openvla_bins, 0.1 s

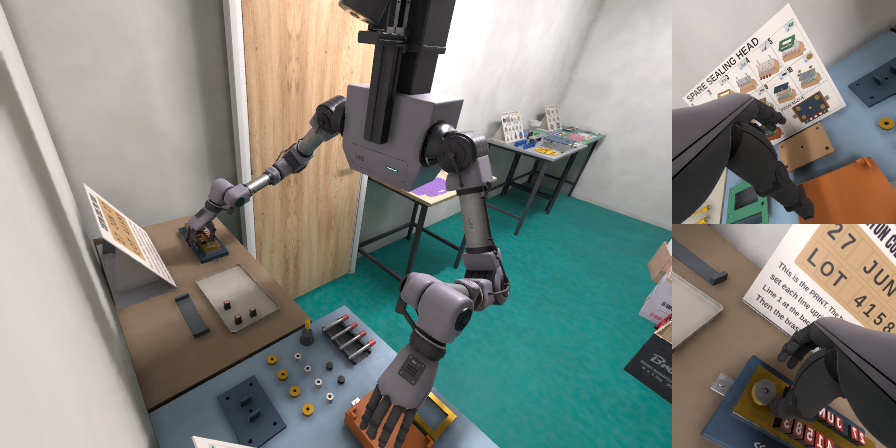R -512 74 1234, -8 86 51, -77 27 -58, 46, tips 9 18 124, 23 79 125, 5 79 126, -11 40 66, -27 38 60. L 98 345 606, -8 86 51, 69 -32 65, 96, tips 15 12 123, 26 -105 124, 5 -106 125, -16 -106 122, -40 -102 103. Base. Camera 795, 8 -86 -51

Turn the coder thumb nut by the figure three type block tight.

131 130 126 128 128 128 144 129 127 128 128 128 128 128 128 128 128 128 128 128 128 128 128 128 128 128 128 128 255 128 128 128 128 128 128 128 128 128 128 128 128 128 128 128 128 128 128
